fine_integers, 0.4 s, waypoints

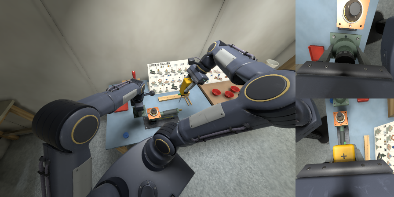R 192 -477 1165, 20 36 -91, 87 -49 -1, 42. L 322 -227 1014, 0 0 -100, -87 49 0, 68. Base. Head -41 53. Camera 28 -51 1589, 46 -39 -80, -65 -76 0
19207,-47740,116550,-24803,-14532,-5314,4183,32182,-22726,101420,-15869,27097,-3,6767,0,0,0,-7069,9252

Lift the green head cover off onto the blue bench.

19191,-47793,116623,-24801,-14533,-5316,3184,34529,-19072,89397,-15928,27094,61,5774,4,-1,-2,-7066,9251
